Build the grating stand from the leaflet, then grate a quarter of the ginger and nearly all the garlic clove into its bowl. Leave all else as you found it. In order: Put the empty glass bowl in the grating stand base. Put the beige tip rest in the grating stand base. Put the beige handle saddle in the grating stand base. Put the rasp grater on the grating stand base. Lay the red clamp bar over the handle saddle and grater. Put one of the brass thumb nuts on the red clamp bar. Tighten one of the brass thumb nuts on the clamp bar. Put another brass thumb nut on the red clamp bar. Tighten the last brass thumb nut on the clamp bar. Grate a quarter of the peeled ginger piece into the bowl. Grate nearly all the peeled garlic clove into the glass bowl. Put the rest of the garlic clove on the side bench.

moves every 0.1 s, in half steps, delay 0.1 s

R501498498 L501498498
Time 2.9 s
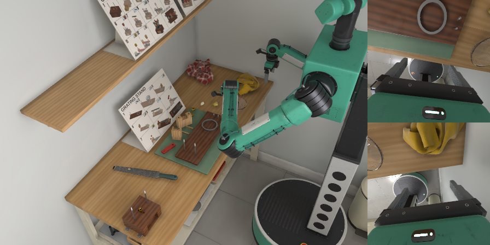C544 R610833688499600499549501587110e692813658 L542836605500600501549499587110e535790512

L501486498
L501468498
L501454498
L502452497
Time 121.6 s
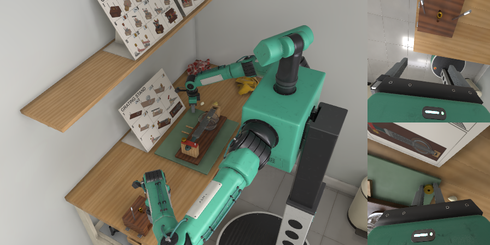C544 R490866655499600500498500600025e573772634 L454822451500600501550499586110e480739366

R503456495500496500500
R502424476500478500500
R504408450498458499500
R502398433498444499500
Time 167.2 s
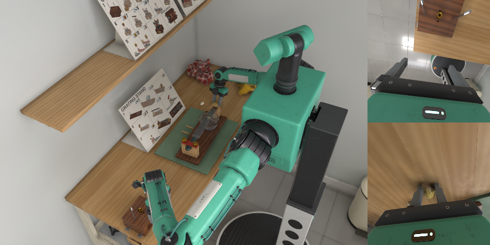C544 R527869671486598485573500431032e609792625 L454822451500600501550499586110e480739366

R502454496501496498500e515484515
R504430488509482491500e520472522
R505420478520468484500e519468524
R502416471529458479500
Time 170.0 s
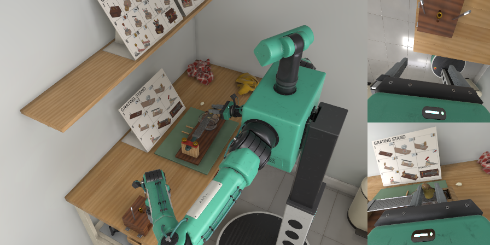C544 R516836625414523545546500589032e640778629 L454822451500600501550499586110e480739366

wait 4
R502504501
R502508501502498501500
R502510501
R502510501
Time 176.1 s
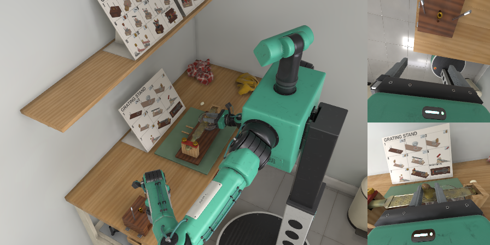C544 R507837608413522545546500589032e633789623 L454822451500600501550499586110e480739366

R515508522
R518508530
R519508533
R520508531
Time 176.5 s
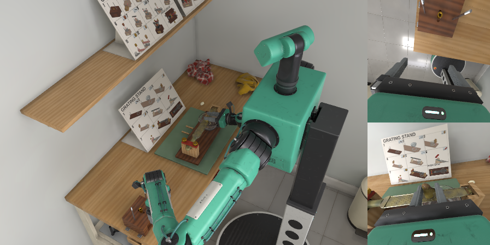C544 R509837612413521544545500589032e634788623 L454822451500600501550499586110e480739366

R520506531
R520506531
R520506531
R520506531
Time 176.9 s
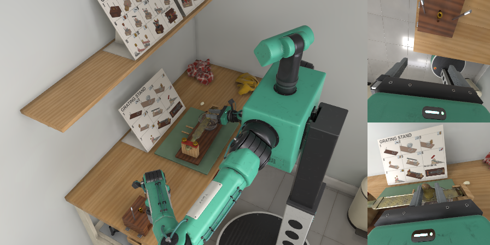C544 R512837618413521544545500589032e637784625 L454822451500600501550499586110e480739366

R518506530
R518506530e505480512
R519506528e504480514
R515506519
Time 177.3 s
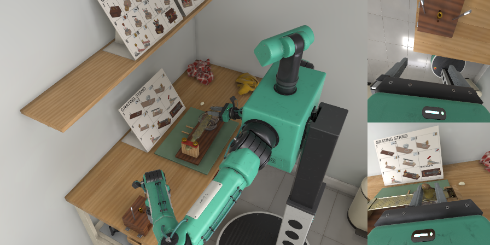C544 R514837622413521544546500589032e639781627 L454822451500600501550499586110e480739366

hold
hold
hold
hold
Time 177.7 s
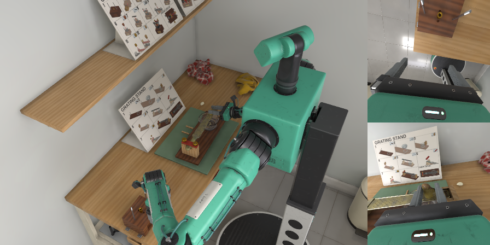C544 R515837624413521544545500589032e639779628 L454822451500600501550499586110e480739366

hold
hold
hold
R505498503
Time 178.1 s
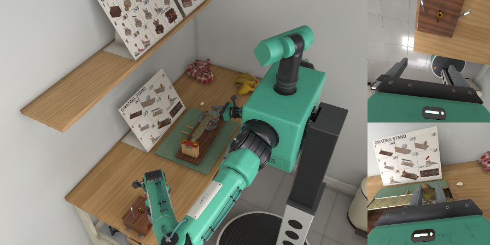C544 R515837624413521544546500589032e639779628 L454822451500600501550499586110e480739366

R502492496
R488490471
R473492440
R466498425
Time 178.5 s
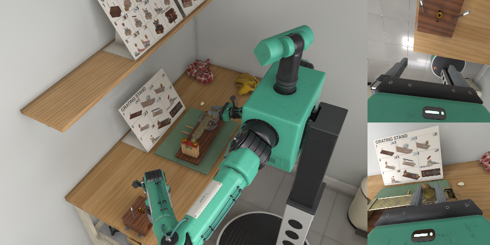C544 R514836621413522544546500589032e639780628 L454822452500600501550499586110e480739366

R465500426e465550472
R477508454
R494514486
R508512511
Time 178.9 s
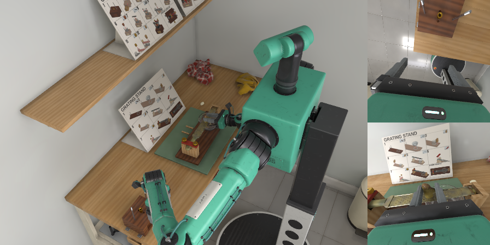C544 R508837609413522545546500589032e633789623 L454822451500600501550499586110e480739366

R515508522
R520508531
R519508533
R518508530
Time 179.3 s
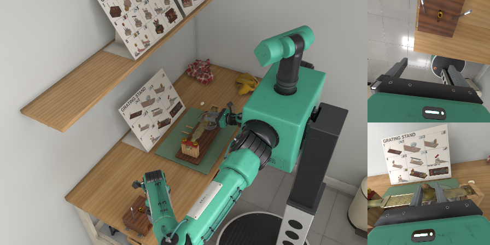C544 R509837612413521544545500589032e635788623 L454822451500600501550499586110e480739366

R520508531
R520506531
R519502528
R517502527
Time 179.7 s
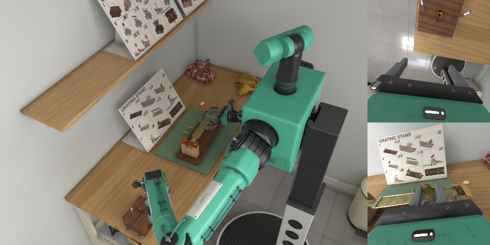C544 R512838618413521544545500589032e637784625 L454822451500600501550499586110e480739366

R516502529e505480512
R516502529e504478514
R517500527
R511494517
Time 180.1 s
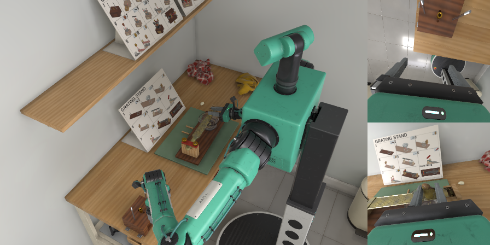C544 R515838623413521544546500589032e639780627 L454822451500600501550499586110e480739366

R504486502
R487484470
R471492439
R462498423
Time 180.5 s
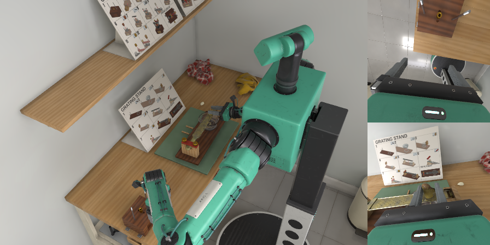C544 R515836623413522545546500589032e639779628 L454822452500600501550499586110e480739366

R463502426e465552472
R477508454
R494514486
R508510511
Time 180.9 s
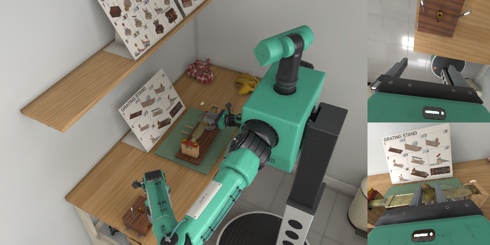C544 R507838609413522545546500589032e633789622 L454822451500600501550499586110e480739366

R514504521
R517504527
R516504529
R516504529
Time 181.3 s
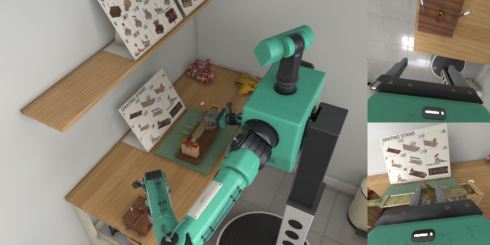C544 R509838613413521544546500589032e634788623 L454822451500600501550499586110e480739366

R519502528
R519502528
R517502527
R517502527
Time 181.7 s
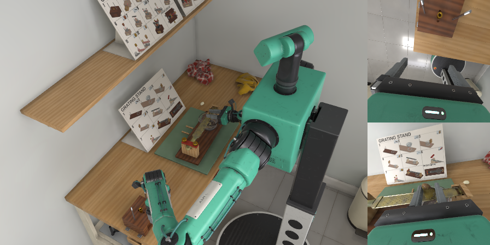C544 R512838618413521544545500589032e637784625 L454822451500600501550499586110e480739366

R517502527
R517502527e504480514
R515502526
R511494517
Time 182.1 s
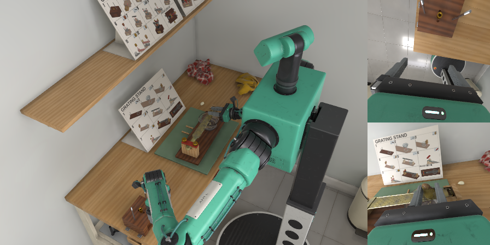C544 R515838623413521544546500589032e639780627 L454822451500600501550499586110e480739366

R504486502
R487486470
R469492440
R462498423
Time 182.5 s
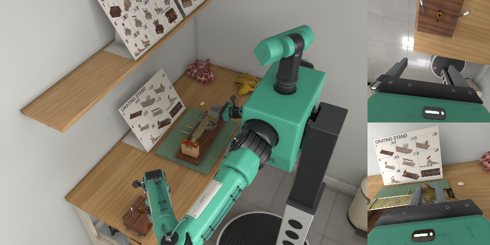C544 R514837621413522544546500589032e639779628 L454822452500600501550499586110e480739366

R463500426e465550472
R479508455
R494514486
R508512511
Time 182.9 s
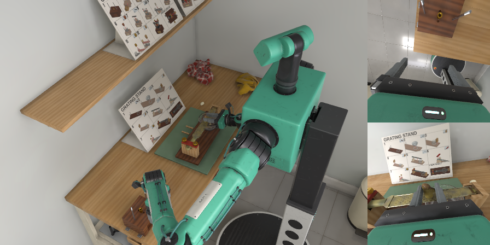C544 R507837609413522545546500589032e633789623 L454822451500600501550499586110e480739366

R514504521
R517504527
R518504530
R518504530
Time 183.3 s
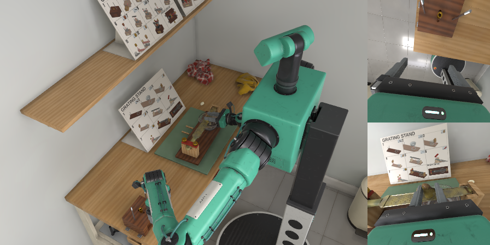C544 R509838613413521544545500589032e634788623 L454822451500600501550499586110e480739366

R519504528
R519504528
R517504527
R518504530
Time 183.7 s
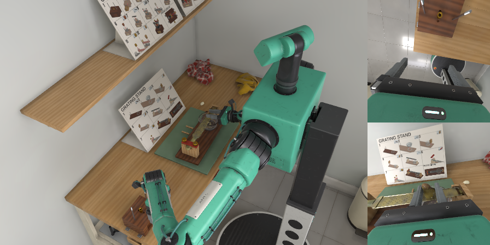C544 R512838618413521544545500589032e637784625 L454822451500600501550499586110e480739366

R518504530
R518504530e504480514
R517504527
R511504517
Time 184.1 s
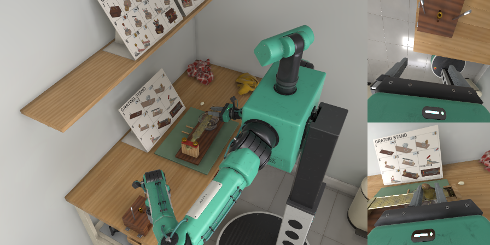C544 R515838624413521544545500589032e639780627 L454822451500600501550499586110e480739366

hold
hold
hold
hold
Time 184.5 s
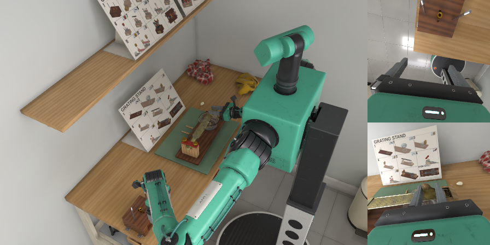C544 R516838625413521544546500589032e639779628 L454822451500600501550499586110e480739366

hold
hold
R505494503
R502488496
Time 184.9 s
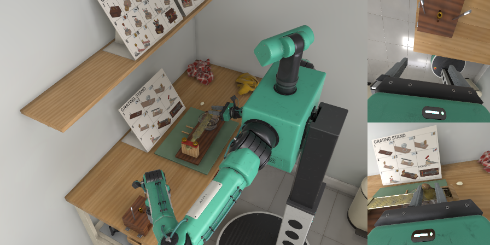C544 R516838625413521544546500589032e639779628 L454822451500600501550499586110e480739366

R487486470
R471492439
R462498423
R463502426e464550474
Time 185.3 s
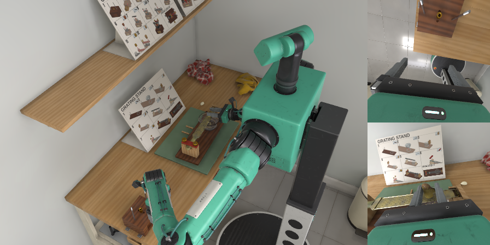C544 R512837617413522545546500589032e638782626 L454822452500600501550499586110e480739366

R477508454
R494514486
R509512509
R515506522
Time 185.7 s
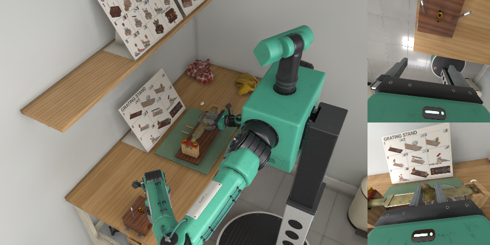C544 R507838609413521544546500589032e633790622 L454822451500600501550499586110e480739366

R518506530
R518506530
R518506530
R520506531
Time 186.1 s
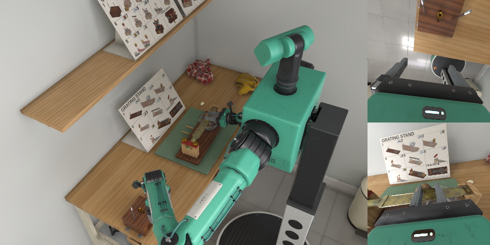C544 R510838614413521544545500589032e635787624 L454822451500600501550499586110e480739366

R520506531
R519506528
R519506528
R518504530
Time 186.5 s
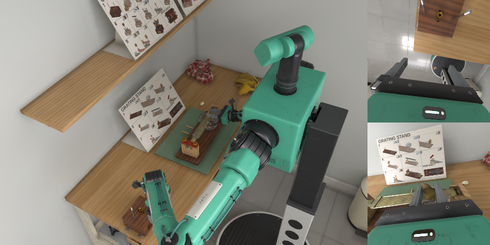C544 R513838619413521544545500589032e637783626 L454822451500600501550499586110e480739366

R518504530
R519504528
R513496518e502482513
R504488505
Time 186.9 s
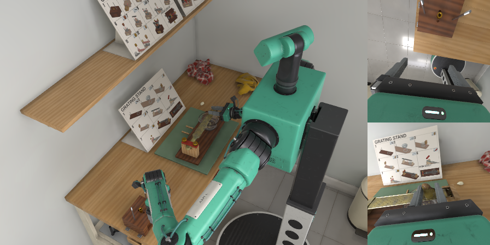C544 R516838624413521544545500589032e640780627 L454822451500600501550499586110e480739366

R486486472
R471492439
R464498424
R465502426e465550472
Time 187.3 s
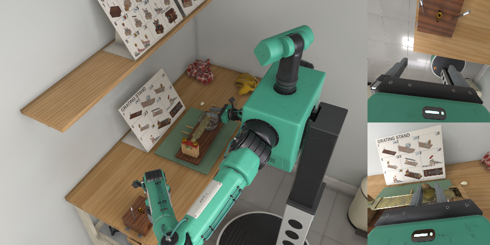C544 R512837617413522545546500589032e638782627 L454822452500600501550499586110e480739366

R477510454
R494514486
R508510511
R515506522
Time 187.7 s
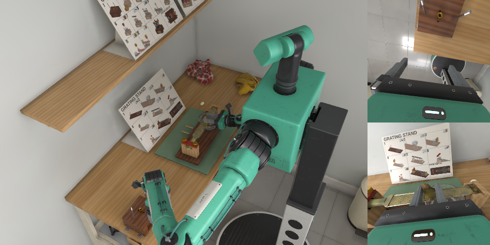C544 R507838609413521545546500589032e633790622 L454822451500600501550499586110e480739366

R519506528
R518506530
R518506530
R518506530
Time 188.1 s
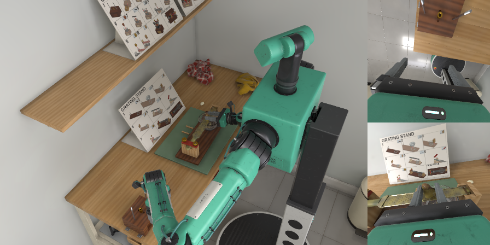C544 R510838613413521544545500589032e635787624 L454822451500600501550499586110e480739366

R518506530
R518506530
R520506531
R520506531
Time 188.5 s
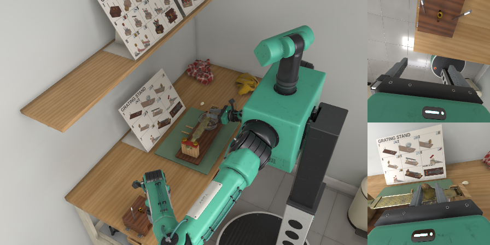C544 R512838619413521544545500589032e637783626 L454822451500600501550499586110e480739366

R520506531
R519504528
R513496518e502482513
R505490503
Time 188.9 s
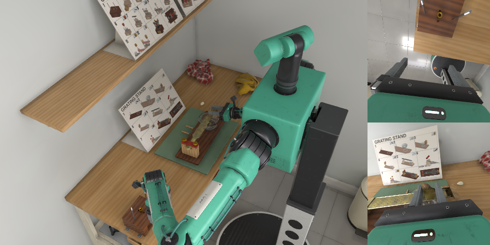C544 R516838624413521544546500589032e640780627 L454822451500600501550499586110e480739366

R486488472
R471492439
R464496424
R465502426e465548472
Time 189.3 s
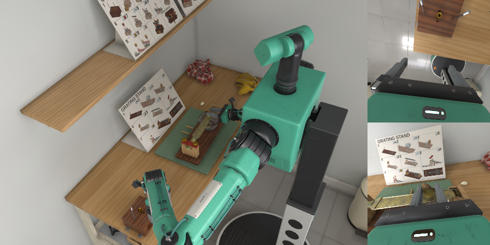C544 R512837617413522545546500589032e638782627 L454822452500600501550499586110e480739366

R477510454
R494514486
R508510511
R515506522
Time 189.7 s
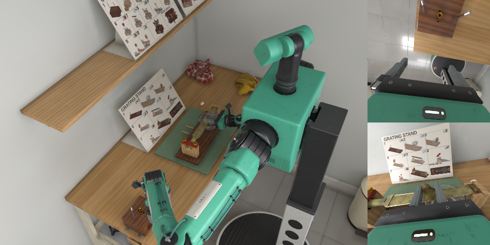C544 R507838609413522545546500589032e633790622 L454822451500600501550499586110e480739366

R518506530
R518506530
R518506530
R520506531
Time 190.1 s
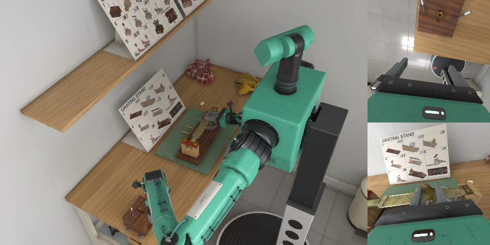C544 R510838614413521544545500589032e635787624 L454822451500600501550499586110e480739366

R520506531
R518506530
R518506530
R520506531
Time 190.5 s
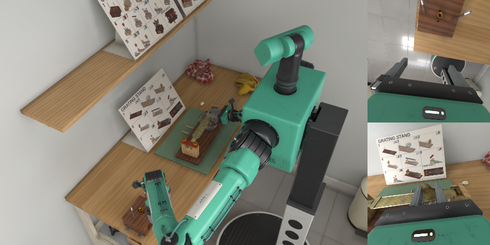C544 R512838619413521544545500589032e637783626 L454822451500600501550499586110e480739366

R520506531
R519506528e504480514
R513506518
hold
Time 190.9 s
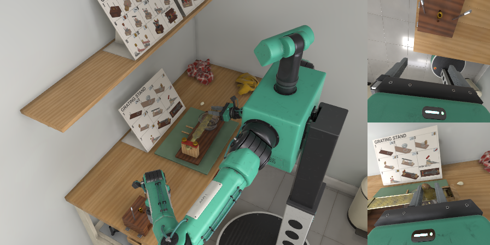C544 R515838624413521544545500589032e639780628 L454822451500600501550499586110e480739366

hold
hold
hold
hold
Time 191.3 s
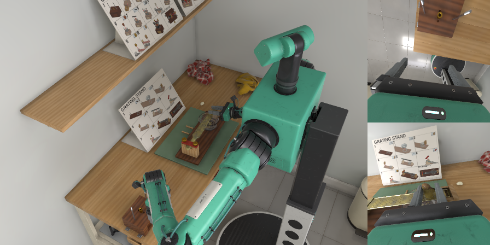C544 R515838625413521544546500589032e639779628 L454822451500600501550499586110e480739366

hold
R505496503
R503490499
R488488471
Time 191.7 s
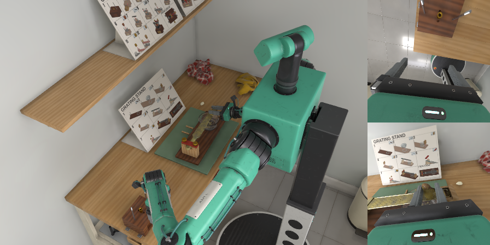C544 R516838625413522545546500589032e639779628 L454822451500600501550499586110e480739366

R473492440
R465496422
R465502426
R477510454e474534481
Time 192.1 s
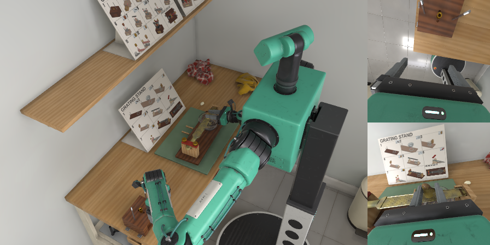C544 R510837613413522545546500589032e636785625 L454822451500600501550499586110e480739366

R494516486
R508510511
R515506522
R518508530
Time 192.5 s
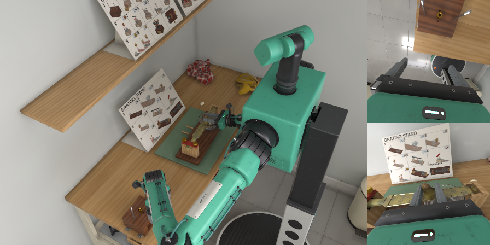C544 R508838609413521544545500589032e633789622 L454822451500600501550499586110e480739366

R518506530
R518506530
R520506531
R520506531
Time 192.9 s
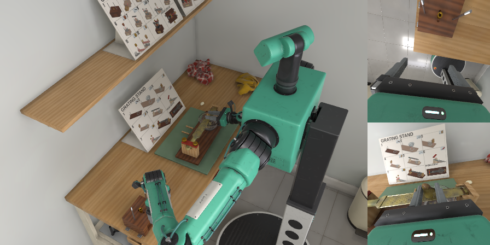C544 R511838615413521544545500589032e636786624 L454822451500600501550499586110e480739366

R518506530
R518506530
R520506531
R520506531
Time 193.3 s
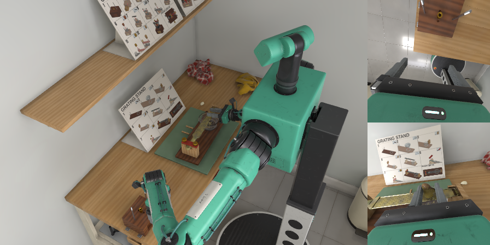C544 R513838621413521544545500589032e638782626 L454822451500600501550499586110e480739366

R519504528
R513498518
R504490505e497488510
R487488473
